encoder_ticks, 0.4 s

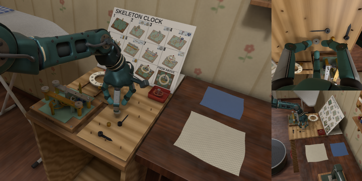R joints -14 12 71 -20 -47 -147, 497 73 817, 0 1 -100, -98 18 0, 33, tips 0 -25 153, 21 12 152, -21 12 153. Torso joints 809. Base. Camera 169 -356 1263, 56 59 -58, 76 -64 9
1894,2180,2855,1817,1513,376,33,0,-25,153,21,12,152,-21,12,153,809,0,0,2048

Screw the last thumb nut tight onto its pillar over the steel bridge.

1893,2185,2839,1811,1525,384,33,0,-25,152,22,13,153,-21,12,153,809,0,0,2048
